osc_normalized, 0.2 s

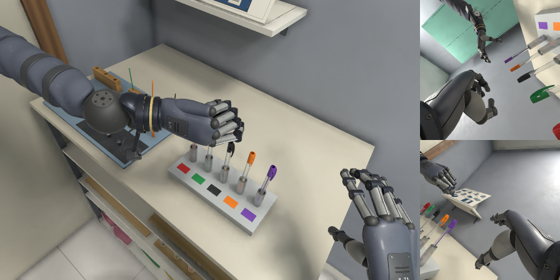R 542 -253 180, 68 60 -42, 32 28 91, 96, tips 15 -12 123, 21 106 124, 4 106 125, -13 107 122, -28 104 102. L 541 -16 246, 97 -21 -7, 21 98 -4, 8, tips 17 -30 106, 18 -64 108, 6 -43 74, -10 -41 66, -22 -39 59. Base. Camera 214 -182 553, 58 38 -72, 61 -79 8

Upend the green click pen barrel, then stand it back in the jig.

[0.000, 0.000, 0.000, 0.000, 0.000, 0.000, -1.00, 0.000, 0.000, 0.000, 0.000, 0.000, 0.000, 0.000, 0.000, 0.000, 0.000, 0.000, 0.000, 0.000, 0.000, 0.000, -0.061, 0.129, 0.003, 0.007, 0.011, 0.232, 0.83, 0.000, 0.000, 0.000, 0.000, 0.000, 0.000, 0.000, 0.000, 0.000, 0.000, 0.000, 0.000, 0.000, 0.000, 0.000, 0.000, 0.000, 0.000]
